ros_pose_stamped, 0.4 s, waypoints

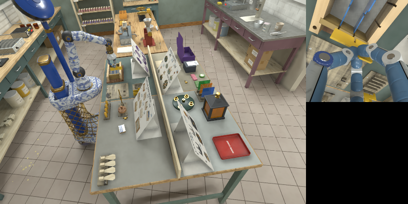R 395 19 158, 1 0 -100, 98 -21 1, 0, tips 0 -5 145, 8 4 146, -6 3 146. Base. Camera 295 -1551 1095, 21 69 -70, 94 -34 -6
pose: {position: {x: 0.3952, y: 0.0186, z: 0.1575}, orientation: {x: 0.777, y: 0.630, z: 0.005, w: 0.005}}
gripper: {position: 0.0000}
thumb: {thumb_x: 0.0000, thumb_y: -0.0050, thumb_z: 0.1453}
index: {index_x: 0.0079, index_y: 0.0037, index_z: 0.1458}
middle: {middle_x: -0.0063, middle_y: 0.0029, middle_z: 0.1462}
base: {forward: 0.0000, left: 0.0000, turn_left: 0.000}

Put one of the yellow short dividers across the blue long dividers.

pose: {position: {x: 0.3724, y: 0.0605, z: 0.1306}, orientation: {x: 0.777, y: 0.630, z: 0.005, w: 0.000}}
thumb: {thumb_x: 0.0000, thumb_y: 0.0001, thumb_z: 0.1423}
index: {index_x: -0.0021, index_y: -0.0006, index_z: 0.1402}
middle: {middle_x: 0.0038, middle_y: -0.0022, middle_z: 0.1401}
